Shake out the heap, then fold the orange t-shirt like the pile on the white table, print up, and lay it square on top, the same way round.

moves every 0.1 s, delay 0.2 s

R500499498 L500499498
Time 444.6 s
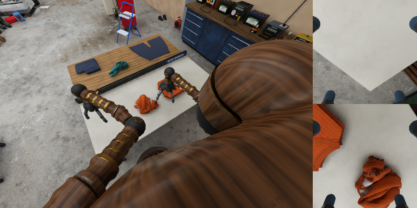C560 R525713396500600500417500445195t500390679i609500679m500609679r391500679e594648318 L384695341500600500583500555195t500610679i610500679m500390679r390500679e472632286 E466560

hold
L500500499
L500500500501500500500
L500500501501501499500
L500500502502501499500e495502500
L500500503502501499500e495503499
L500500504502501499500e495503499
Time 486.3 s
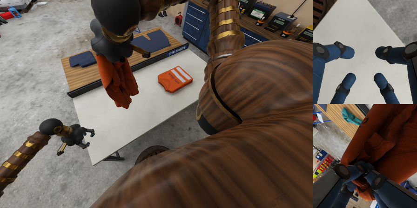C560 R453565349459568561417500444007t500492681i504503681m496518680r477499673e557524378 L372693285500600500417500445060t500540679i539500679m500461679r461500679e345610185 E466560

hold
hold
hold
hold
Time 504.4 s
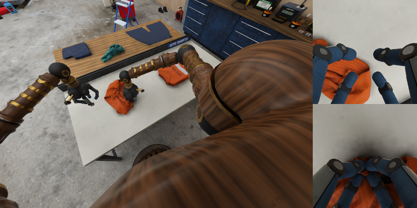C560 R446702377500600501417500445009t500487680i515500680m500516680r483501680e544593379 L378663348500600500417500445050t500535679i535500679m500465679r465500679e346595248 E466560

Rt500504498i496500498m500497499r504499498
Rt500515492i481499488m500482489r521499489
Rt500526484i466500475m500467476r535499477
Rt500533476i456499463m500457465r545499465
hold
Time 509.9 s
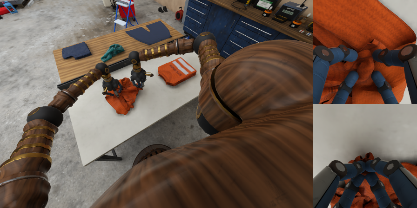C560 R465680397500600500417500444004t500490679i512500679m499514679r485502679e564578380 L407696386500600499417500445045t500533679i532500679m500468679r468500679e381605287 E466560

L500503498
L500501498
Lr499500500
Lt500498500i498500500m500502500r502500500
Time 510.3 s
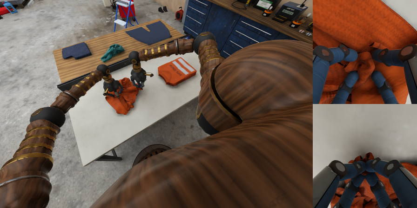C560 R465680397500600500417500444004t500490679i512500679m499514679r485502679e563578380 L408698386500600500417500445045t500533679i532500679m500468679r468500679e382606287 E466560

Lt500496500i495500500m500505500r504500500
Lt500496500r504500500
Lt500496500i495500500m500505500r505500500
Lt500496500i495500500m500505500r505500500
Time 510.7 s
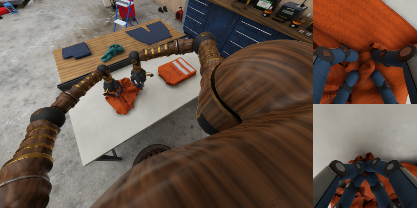C560 R465680397500600500417500444004t500490679i512500679m499514679r485502679e563578380 L408698386500600500417500445038t500529679i528500679m500472679r471500679e382606287 E466560

Lt500496500i495500500m500505500r505500500
Lt500496500i495500500m500505500r505500500
Lt500496500i495500500m500505500r505500500
Lt500496500i495500500m500505500r505500500
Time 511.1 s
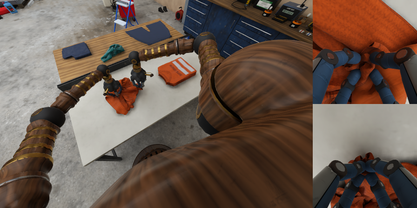C560 R465680397500600500417500445004t500490679i512500679m499514679r485502679e563578380 L408698386500600500417500445029t500525679i523500679m500477679r476500679e382606287 E466560

Lt500496501i494500500m500506500r506500500
Lt500496500i494500499m500506499r506500499
Lt500495500i494500499m500506499r506500499
Lt500494499i494500499m500506499r506500499
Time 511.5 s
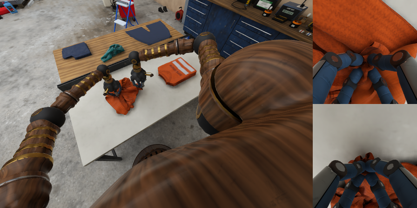C560 R465680397500600500417500444004t500490679i512500679m499514679r485502679e563578380 L408698386500600500417500445017t500519679i517500679m500483679r482500679e382606287 E466560

Lt500495500i495500500m500506500r506500500
Lt500494500i494500500m500507499r507499499
Lt500494499i493500499m500509498r509499498
Li490500499m499505497r505499497
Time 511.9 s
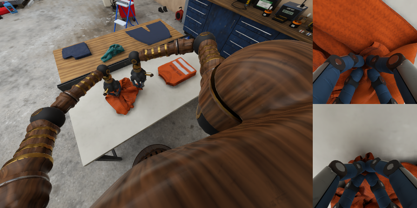C560 R465680397500600500417500444004t500490679i512500679m499514679r485502679e563578380 L408698386500600500417500445011t500515680i514500681m501485681r484501681e382606287 E466560

Lt500485492i479500488m499523487r522500488
Lt500474483i463500473m500539473r538500474
Lt500466475i453500458m500550459r549500460
Lm499549460
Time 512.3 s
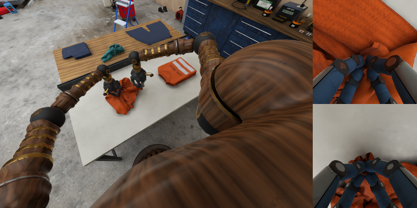C560 R465680397500600500417500444004t500490679i512500679m499514679r485502679e563578380 L408698386500600500417500445007t500513680i512500682m501486681r486500681e382606287 E466560

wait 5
L499499498
hold
hold
hold
R500494500 L497487495
R500490502e496492502 L493475491
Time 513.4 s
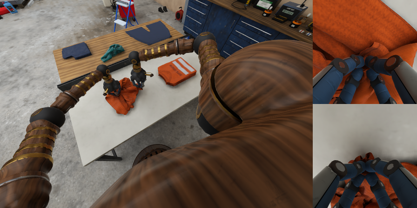C560 R465680397500600500417500444004t500490679i512500679m499514679r485502679e563578380 L407698386500600500417500445007t500513680i512500682m501486681r486500681e382606287 E466560

R500487503e496491502 L491470489
R500485502 L491471489
R501484502 L491471489e487488495
R501484503 L492470489e487487495
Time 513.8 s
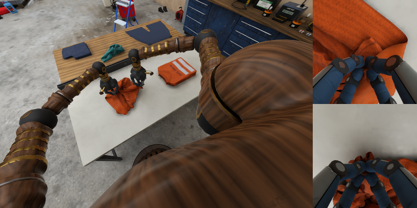C560 R465675398500600500417500444004t500490679i512500679m499514679r485502679e564575381 L404687383500600500417500445007t500513680i512500682m501486681r486500681e374602283 E466560

R502483503 L491470488e487487494
R502482502 L491470487500500500500e486488492
R501480501502500501500 L489469486502500501500e484489489
R501478501504500503500 L489469485504500503500e483490486
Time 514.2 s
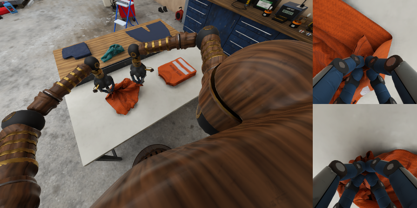C560 R466668400500600500417500445004t500490679i512500679m499514679r485502679e565571381 L400674378499600501417500445007t500513680i512500682m501486681r486500681e366597278 E466560

R502477501505500504500 L489468483505500503500e482489484
R503475501506500503500 L489468482505500503500
R503473501506500503500 L488468482504500503500
R503472502505500504500 L487468481504500503500
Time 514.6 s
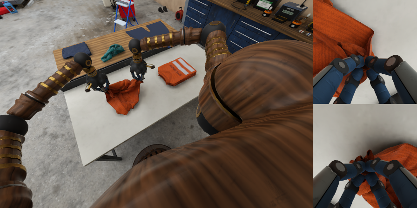C560 R466659402495600508417500444004t500490679i512500679m499514679r485502679e571565380 L395660372495600508417500445007t500513680i512500682m501486681r486501681e357592270 E466560

R503471503505500504500 L486468481505500504500
R503469502505500503500e509483497 L487468480505500504500e483486480
R503468501505500503500e509482497 L487467480505500503500e484484481
R503467501505500503500e511483496 L486466480505500503500
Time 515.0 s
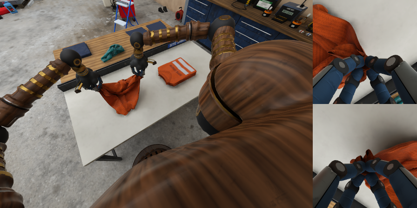C560 R468646403490598515417500444004t500490679i512500679m499514679r485502679e577559378 L389646364489598516417500445007t500513680i512500682m501486681r486501681e349587260 E466560

R503467502505500504500e509486496 L486467480504500503500
R502466502505500504500e508486496 L487467481504500503500
R503465502506501503500e508484496 L488466482505500504500
R503466500506500503500e509485495 L488467481505500504500
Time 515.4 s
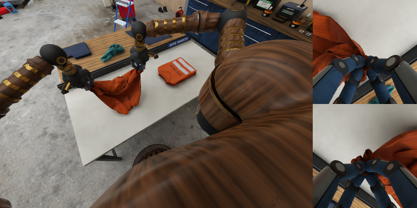C560 R469632405484596523417500444004t500490679i512500679m499514679r485502679e583551376 L383632356485596523417500445007t500513680i512500682m501486681r486501681e342580251 E466560

R503464500505500504500e510485494 L488465482505499503500
R503465500505500504500e509486494 L489465484505499503500
R502465500505500503500e507486495 L490465486505500504500
R502466500506500503500e508485494 L492466487505500504500
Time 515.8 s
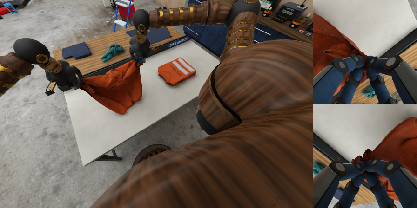C560 R470616406479593531417500445004t500490679i512500679m499514679r485502679e588543373 L378617350479593531417500444007t500513680i512500682m501486681r486501681e338574242 E466560

R502466500506500504500 L492465488505500504500
R502465499506500504500 L492464488506500504500r547499461
R502465499506500504500 L493463488506500504500
R503465499507500504500e509488493 L493464488506500504500
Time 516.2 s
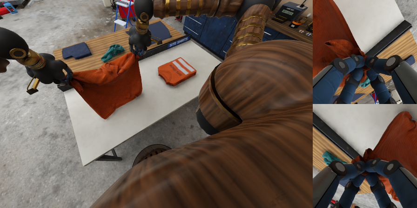C560 R471601407474589539417500445004t500490679i512500679m499514679r485502679e593537370 L374601345474588539417500444007t500513680i512500682m501487681r486501681e335567235 E466560

R503465499507500505500e508487492 L493464489506500504500
R502464498506500505500e508488492 L494464489507500504500
R502463498506500504500e507489493 L494464490507500505500
R503463498507500504500e506490493 L493463490506500505500
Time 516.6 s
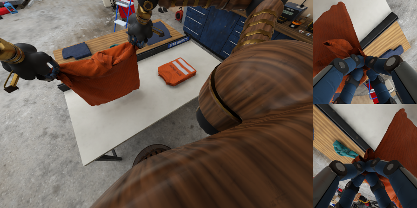C560 R471586407469582547417500445004t500490679i512500679m499514679r485502679e598531366 L371585341469583547417500445007t500513680i512500682m501487681r486501681e333561230 E466560

R503463498507500504500e507489492 L494462491506500504500
R502463498506500505500e506489492 L494462491506500504500
R502461498506500505500 L495462491507500504500
R503461497507500504500 L495462491507499505500
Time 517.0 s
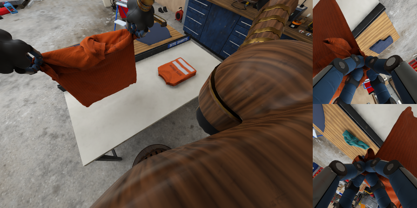C560 R472571407464576554417500444004t500490679i512500679m499514679r485502679e601527363 L368571338464577554417500445007t500513680i512500682m501487681r486501681e332555226 E466560

R503461497507500504500 L495462492506499505500e500483492
R502461498507500505500 L496461493506500504500e501482492
R502460497506500505500e504489492 L496460493507500504500e501484491
R503459496506501504500e504487492 L496461493507500505500
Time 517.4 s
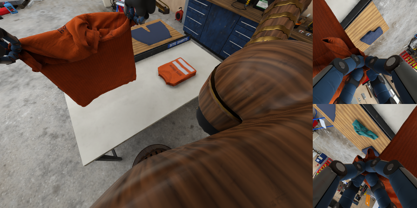C560 R473554407460568561417500444004t500490679i512500679m499514679r485502679e604523359 L366554336459569560417500444007t500513680i512500682m501487681r486501681e332548221 E466560

R502459496507501504500e503490494 L496461493507500505500
R501462497507500504500e502493495 L497463495506500504500
R501477498504500503500e501496497 L499477497504500503500
R501492499 L500492498
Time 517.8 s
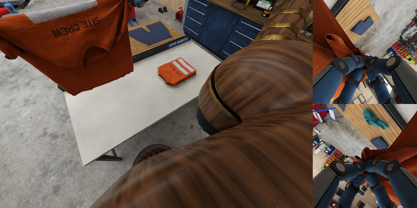C560 R473534406455559568417501445004t500490679i512500679m499514679r485502679e606517354 L364534334455559567417500445007t500513680i512500682m501487681r486501681e333539217 E466560

hold
hold
hold
hold
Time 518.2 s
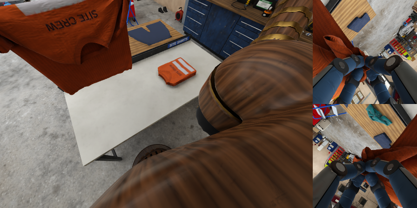C560 R473533406455558568417500445004t500490679i512500679m499514679r485502679e607516353 L364533333455558568417499445007t500513680i512500682m501487681r486501681e333538217 E466560

R502498498
R502498498 L501499498
L501499498
hold
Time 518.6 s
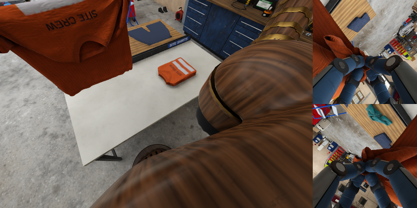C560 R474532406455557568417500445004t500490679i512500679m499514679r485502679e607516353 L364532333454557568417499445007t500513680i512500682m501487681r486501681e333538217 E466560

hold
hold
hold
hold
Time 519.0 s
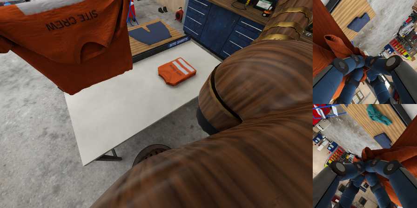C560 R474532406455557568417500445004t500490679i512500679m499514679r485502679e607516353 L364532333454557568417499445007t500513680i512500682m501487681r486501681e333538217 E466560

hold
hold
hold
hold
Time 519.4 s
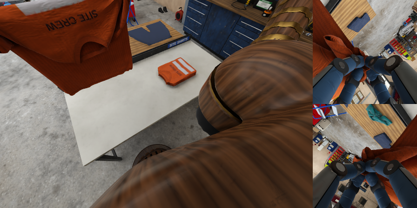C560 R474532406455557568417500445004t500490679i512500679m499514679r485502679e607516353 L364532333454557568417499445007t500513680i512500682m501487681r486501681e333538217 E466560

hold
hold
hold
hold
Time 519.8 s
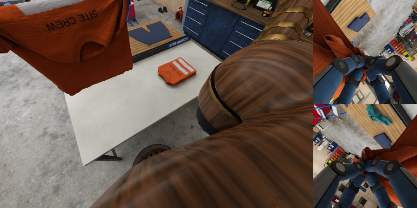C560 R474532406455557568417500445004t500490679i512500679m499514679r485502679e607516353 L364532333454557568417499445007t500513680i512500682m501487681r486501681e333538217 E466560

hold
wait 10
R505508490497500498500 L506508491497500498500e500497496
R510518482494500496500 L512518483494500496500e501487485
R512522479493500495500 L514522480493499495500e501489487
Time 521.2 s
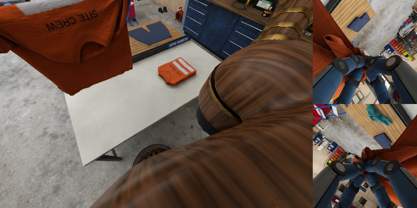C560 R474533406455558568417500445004t500490679i512500679m499514679r485502679e607516353 L364533333455558568417499445007t500513680i512500682m501487681r486501681e333538216 E466560

R512522479493500495500 L514522480493499494500e500499496
R511523482493500495500 L512523482493500495500e500499494
R510524483492500495500 L511524484492500495500e502488487
R510524483492500495500 L511524485492500494500e502490490
